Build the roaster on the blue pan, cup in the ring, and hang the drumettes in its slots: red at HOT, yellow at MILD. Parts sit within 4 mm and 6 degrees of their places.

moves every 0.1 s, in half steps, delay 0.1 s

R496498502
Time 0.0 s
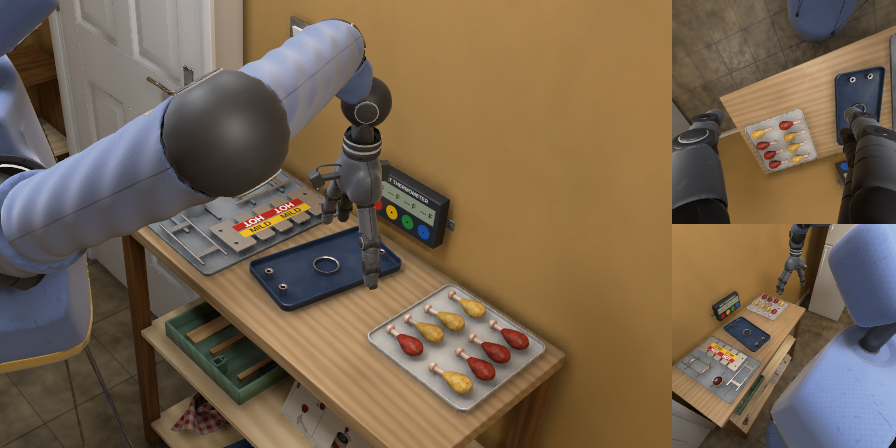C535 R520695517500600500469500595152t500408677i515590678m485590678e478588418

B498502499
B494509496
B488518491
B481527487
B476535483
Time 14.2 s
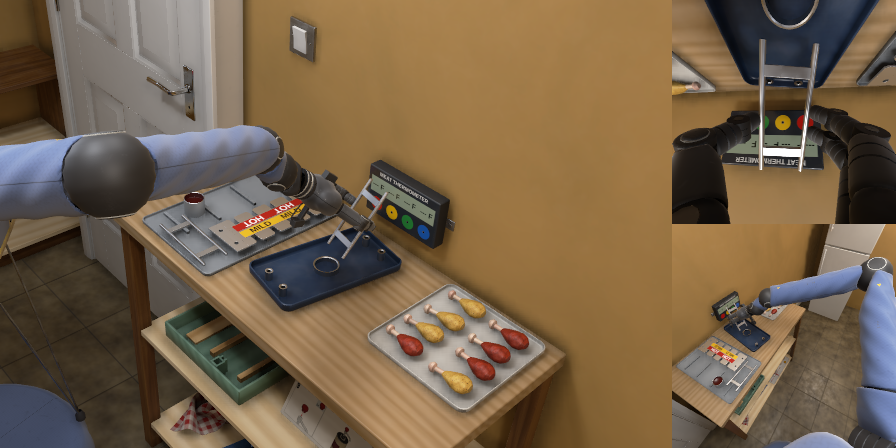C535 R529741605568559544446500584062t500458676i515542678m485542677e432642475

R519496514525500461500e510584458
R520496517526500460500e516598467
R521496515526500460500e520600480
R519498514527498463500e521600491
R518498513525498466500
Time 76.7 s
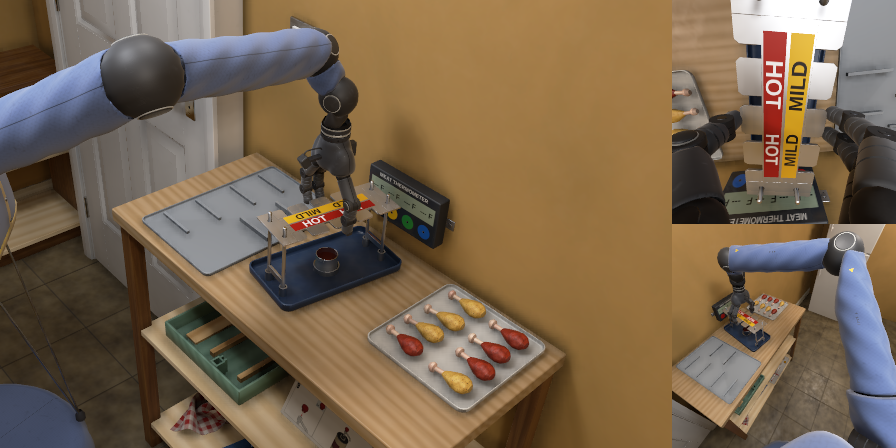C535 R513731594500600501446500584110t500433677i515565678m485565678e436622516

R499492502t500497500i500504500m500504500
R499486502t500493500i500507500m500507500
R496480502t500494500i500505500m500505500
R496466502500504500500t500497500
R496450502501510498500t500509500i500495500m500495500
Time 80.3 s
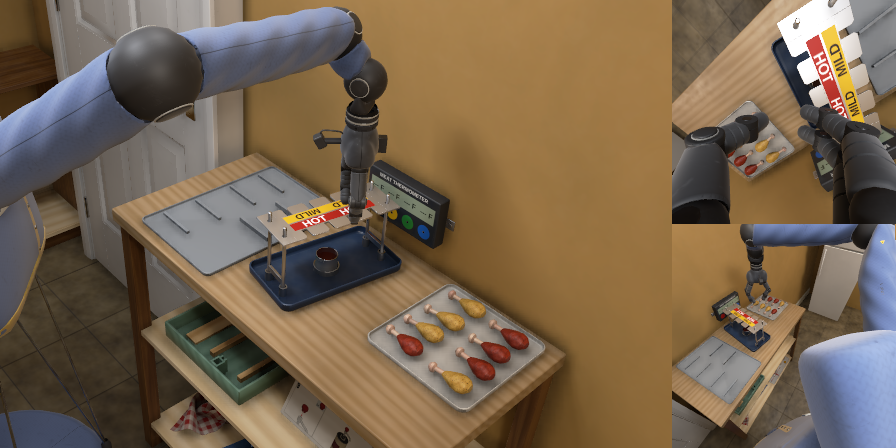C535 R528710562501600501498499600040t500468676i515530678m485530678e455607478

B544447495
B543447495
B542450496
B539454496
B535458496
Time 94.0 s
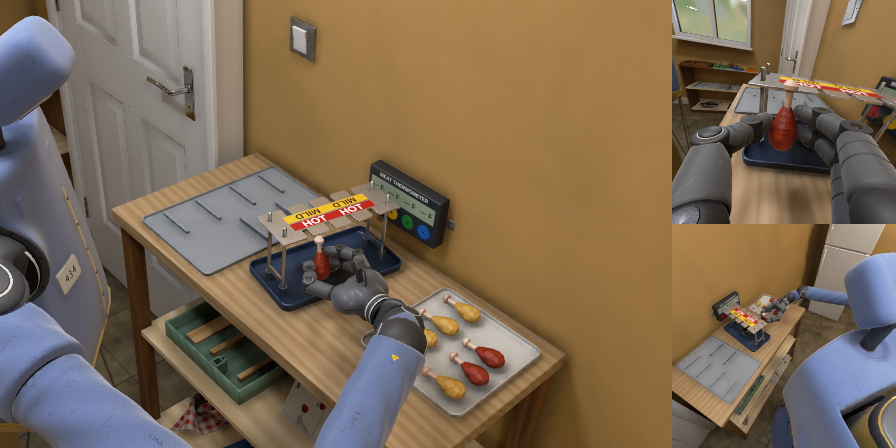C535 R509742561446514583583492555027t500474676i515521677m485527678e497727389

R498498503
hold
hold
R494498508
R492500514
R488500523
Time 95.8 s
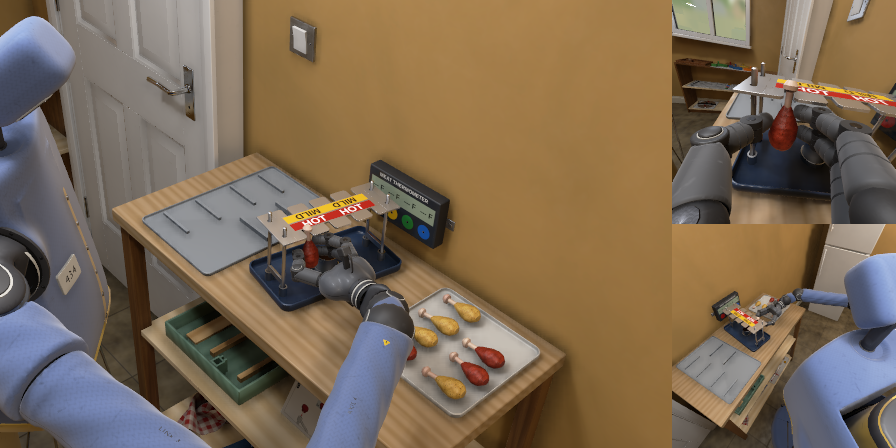C535 R503743572447515583583491555027t500474676i515521677m485527679e500729396

R496502502
R496504502t500504499i500498499m500494498
R498504503t500501500i500499500m500498500
Rt500499500i500501500m500501500
Rt500498500i500503500m500502500
R499498502t500497500i500504500m500503500
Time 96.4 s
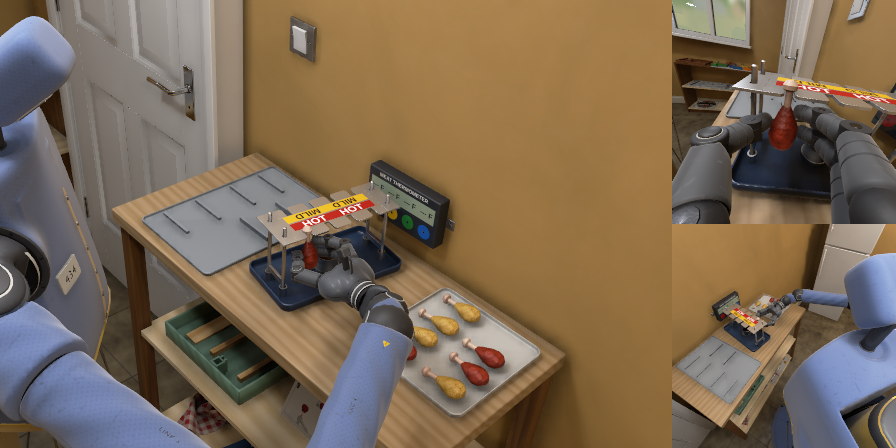C535 R503744572447515583583491555030t500472677i515522677m485528679e500729396

R502498497t500497500i500504500m500504500
R505496489i500503500
R514496478498500499500i500504501m500501500
R523496468495500496500t500498500i500505501m500501500
R540494455490502490500t500498500m500500499
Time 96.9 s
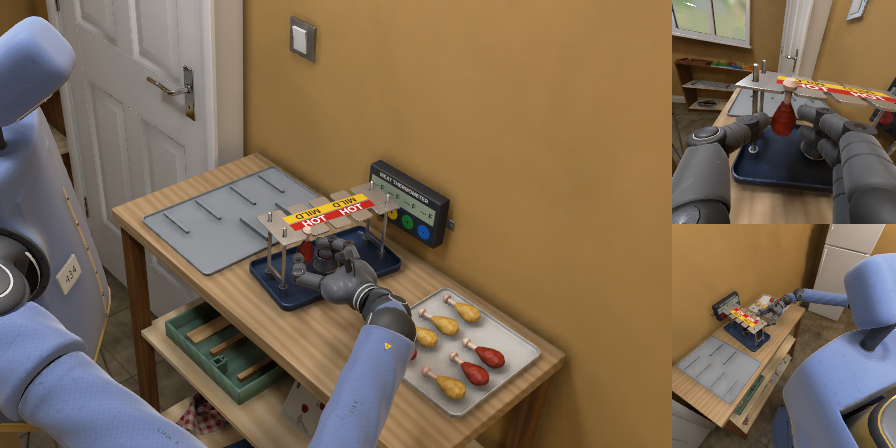C535 R506744568447516583583491555038t500469677i515527678m485532679e499727393

R555494448483504486500i500503500
R571492445475506480500i500502500e509400477
R582490448469506478500e513384489
R590488454468506477500e518384506
R592490458468504477500e523386519
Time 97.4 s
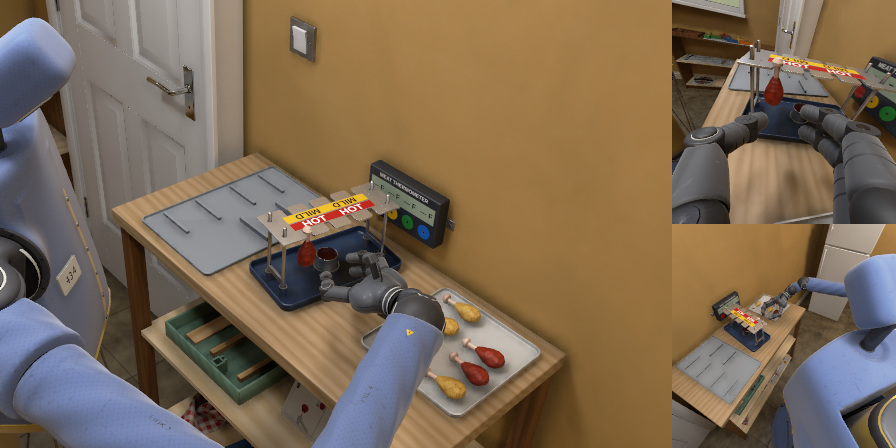C535 R524743553455539580584489553041t500467677i515531678m485531678e501703388

R596492463466502478500e526388536
R598494467466502478500e527392549
R597496471466502478500e526390560
R597496471465500477500
R596502473462498478500
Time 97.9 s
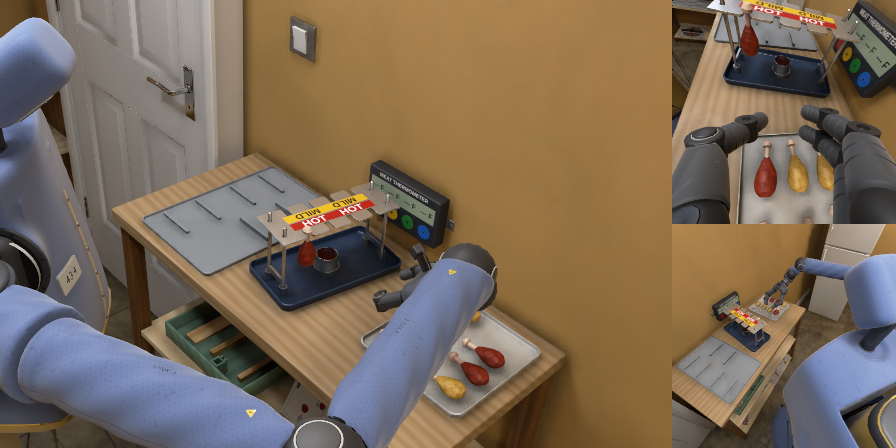C535 R551743542466568565583488555042t500467677i515531678m485531678e507675401

R598504474460498476500
R596508476459496475500
R592512478455494473500e519402632
R584516482453492473500e514412641
R575520485451492472500e510430643
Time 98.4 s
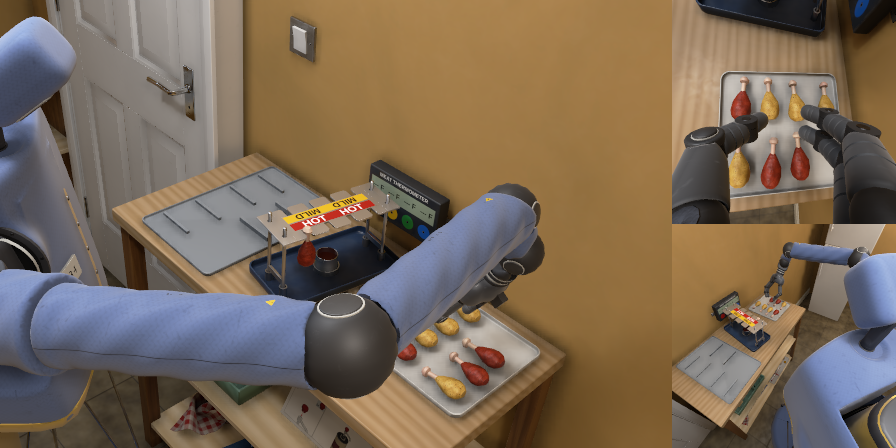C535 R577745533481591536578492562042t500467677i515531678m485531678e512650430

R561526487454492472500e508452629
R546528491460492474500e505470610
R528524495470492481500
R514520501479494488500
R503510502490498493500
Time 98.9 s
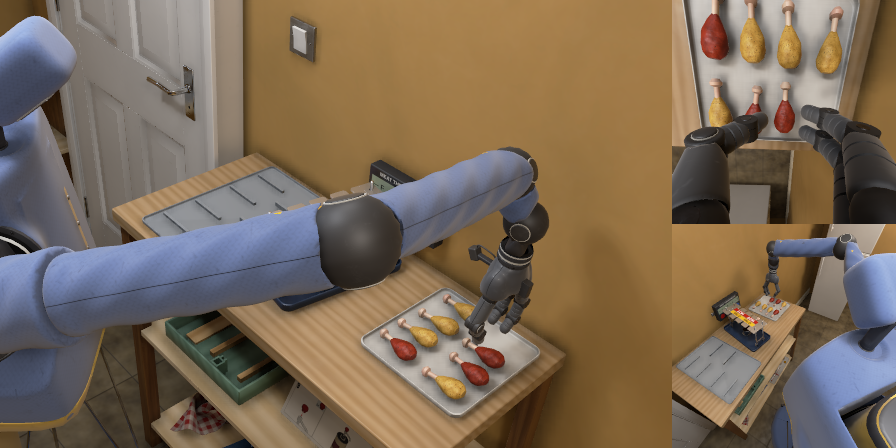C535 R591752529498600503573500568042t500467677i515531678m485531678e513641454

hold
hold
hold
hold
R496510505498498499500
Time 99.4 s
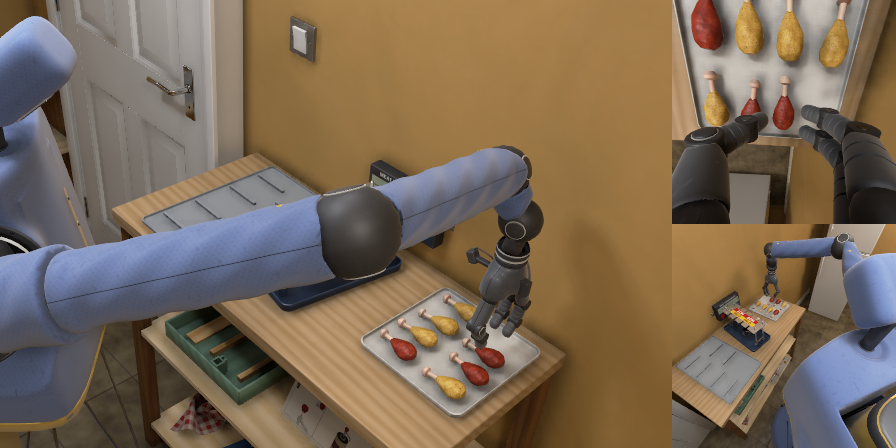C535 R592753529500600500573500569042t500467677i515531678m485531678e513641454

R495524506
R494536508500498500500
R495542506500498500500
R496542505
R498538503e509524509
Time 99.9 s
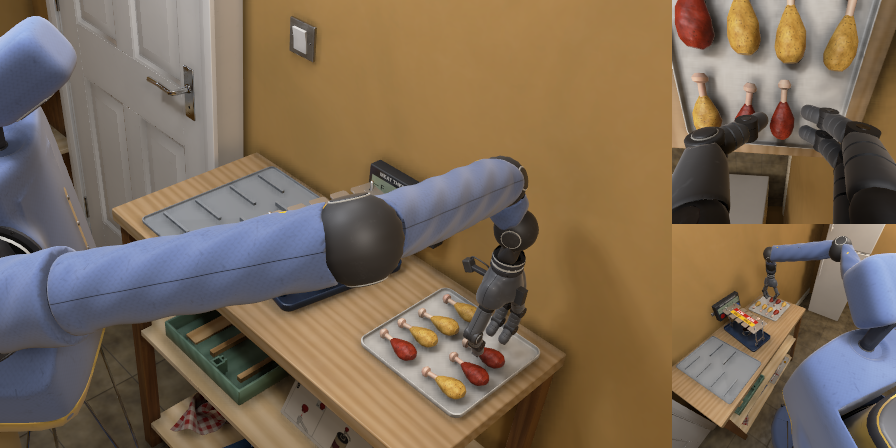C535 R591761530500600500571500570042t500467677i515531678m485531678e515647455

R500524500e506516509
R501512498e505514506
Re505512504
hold
hold
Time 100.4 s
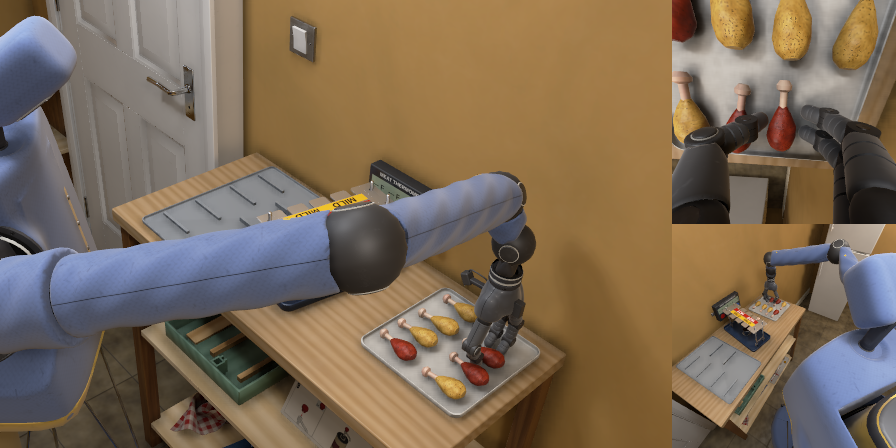C535 R592766530500600500571500570041t500467677i515531678m485531678e516649455

Rt500503500i500497500m500497500
R497500500t500504499i500497499
Rt500508498i500494499m500495499
R498502503t500510497i500492498m500493498
Rt500508498i500494499
Rt500502500i500499500m500497500
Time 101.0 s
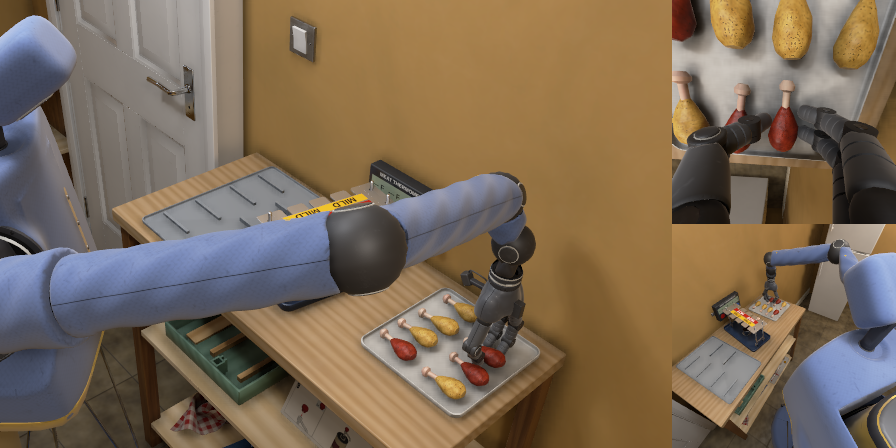C535 R592767530500600500571500570030t500474675i515524677m485528677e516649455

Rt500499501i500503501
Rt500502500i500501501m500495500
R497500500t500506498i500497499m500493498
Rt500507498
Rt500508498i500495499m500491498
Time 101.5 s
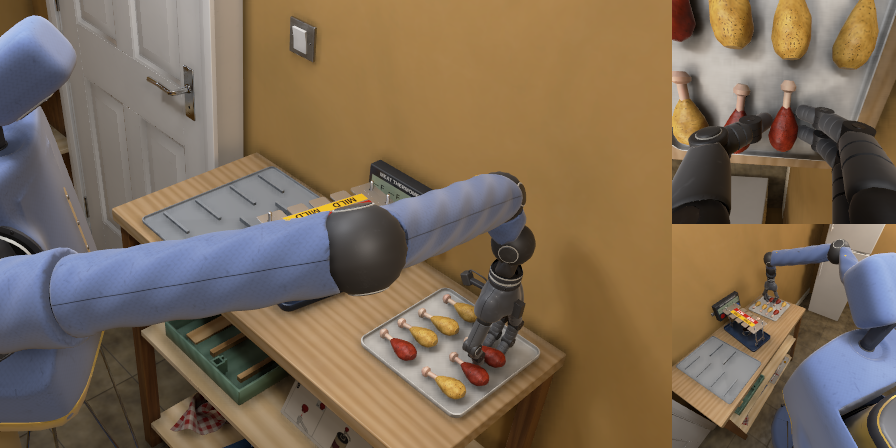C535 R592767530500600500571500570029t500474675i515523677m485528677e516649455

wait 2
Rm500490498
Ri500497499
R496498502
R496492502
R497480500
R496460502503500502500t500504499i500500501m500493499
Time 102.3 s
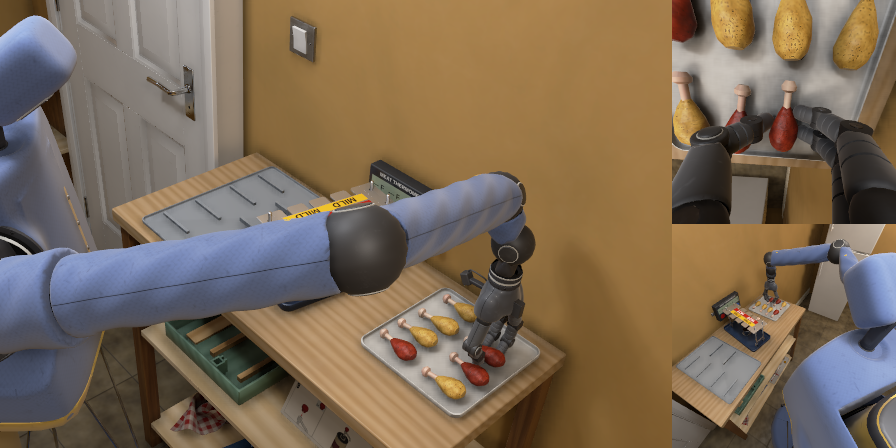C535 R592765529500600500571500570027t500475676i515521676m485527678e516648455

R492444504509502504500i500500501
R484434508519508508500i500499500
R473434513529512514500t500505499
R458442521540514519500e494526402
R441452527546514521500t500507498i500498499m500491498
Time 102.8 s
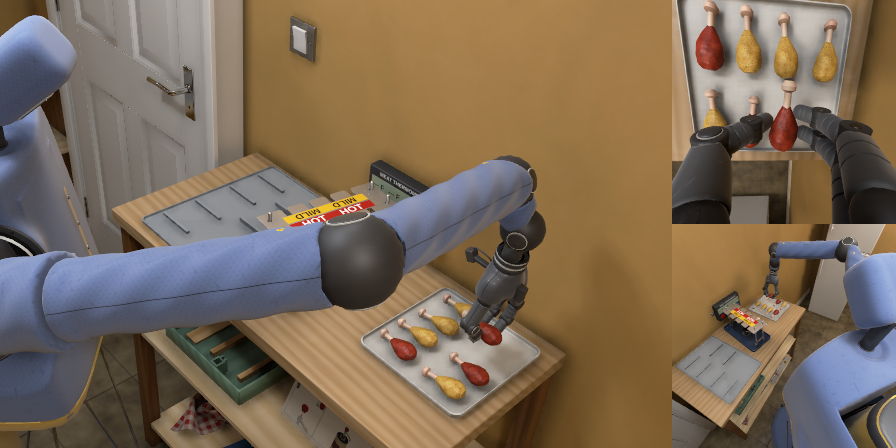C535 R586750533492597521577493564028t500474676i515521677m485528678e513647439

R427460533550512523500t500509498i500497499m500490498
R416468541550510523500
R408476545550508523500i500496499e485606383
R402480548547506524500t500509497m500489497
R399486548544502524500
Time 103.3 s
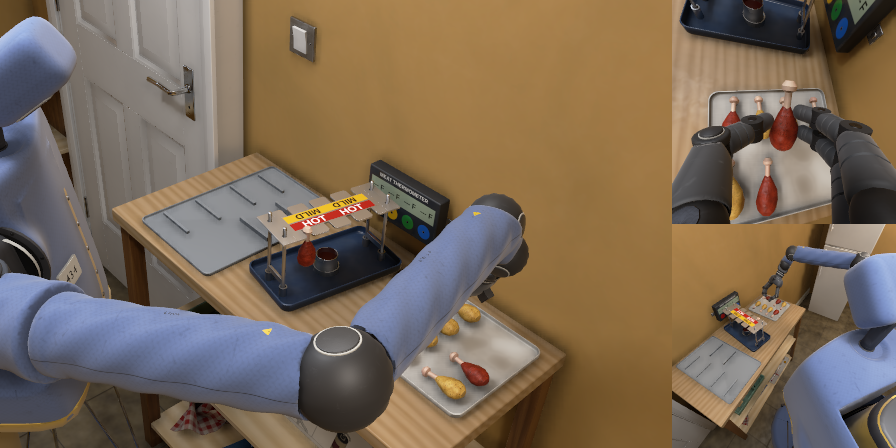C535 R564742545478577560584484551027t500475676i515521677m485527678e510669407

R399492548541498525500
R399498548540496526500e485626445
R399502548539494528500e482626460
R401504552538492532500e486628478
R404508554537490534500e485638494
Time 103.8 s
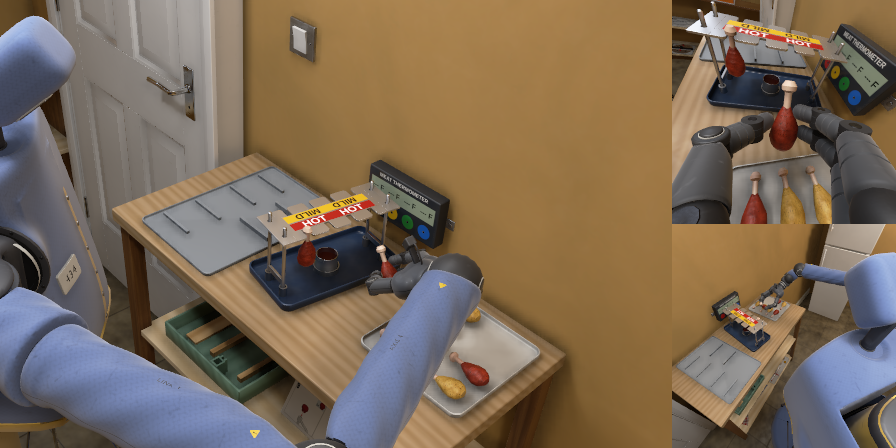C535 R537741558461546580586488549026t500475676i515521677m485527678e505700395

R414508554535490533500e486632505
R427508551531490532500
R446506540522492524500
R466504527514494515500
R481500516509498509500
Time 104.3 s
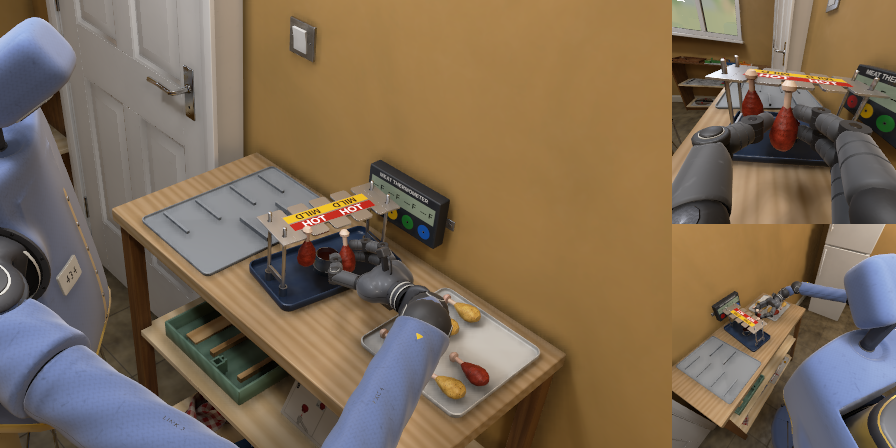C535 R521742569448517584584496553026t500475676i515521677m485527678e503725399

hold
hold
Rt500505499i500499500m500491498
hold
hold
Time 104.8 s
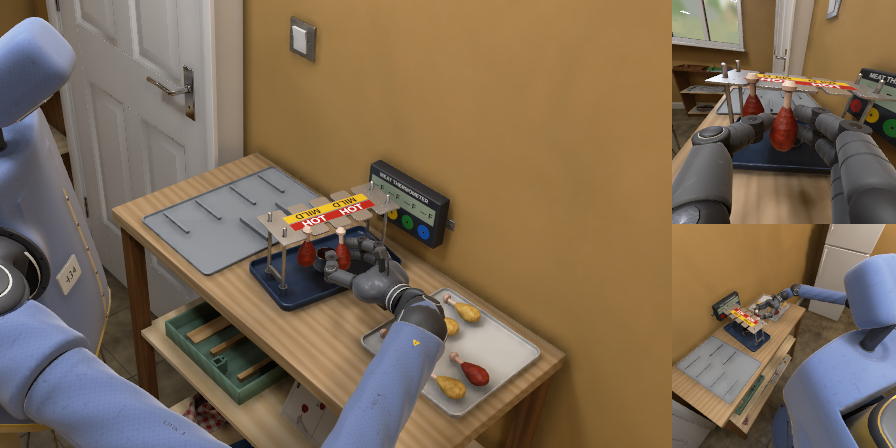C535 R520743570448514584585496553027t500475677i515521677m485527678e503727399

R495498506t500506498i500498499m500492498
R491498513501500498500
R486496519500502497500
R482496524500502497500
R481498526
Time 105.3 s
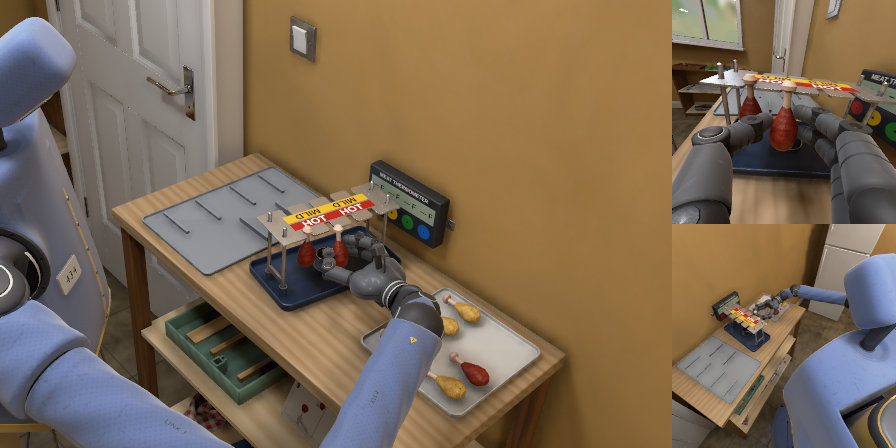C535 R518742574449515584585495553027t500475677i515521677m485527679e503728401

R481500526
R484500523
R487500518
R492500511
R494500508
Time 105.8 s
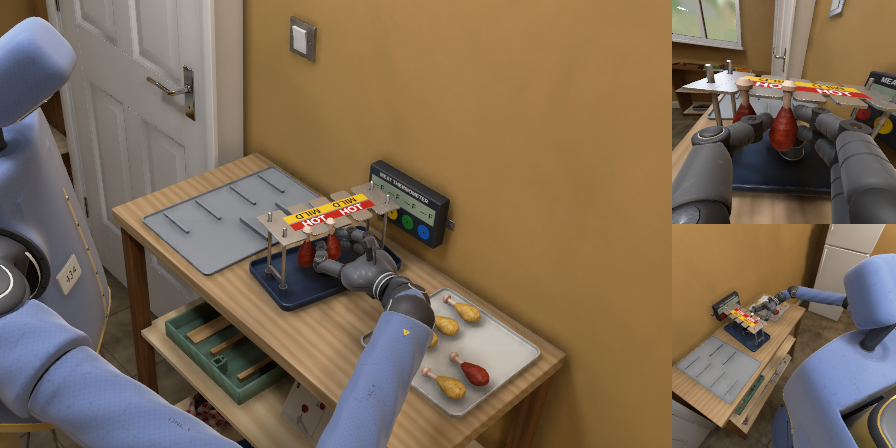C535 R515743579449515584585495553027t500475677i515521677m485527679e504730404

hold
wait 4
R498500503
R498502503t500505499i500499500m500494499
Rt500502500m500498500
R499500502t500499500i500501500m500501500
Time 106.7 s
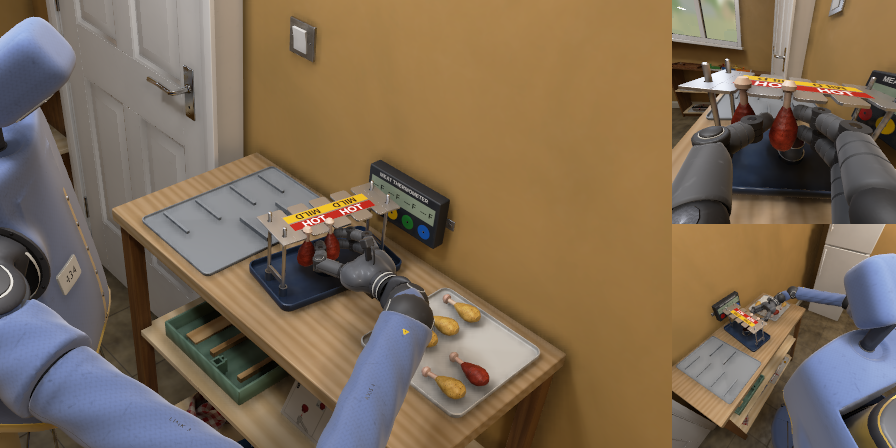C535 R514744579449515584585495553027t500474677i515521677m485528679e505730404

Rt500498500i500502500m500502500
R499498502t500497500i500504500m500503500
R501496498t500496500i500504500m500503500
R507496490e499490492
R515498476497502498500i500504500m500500499e495480479
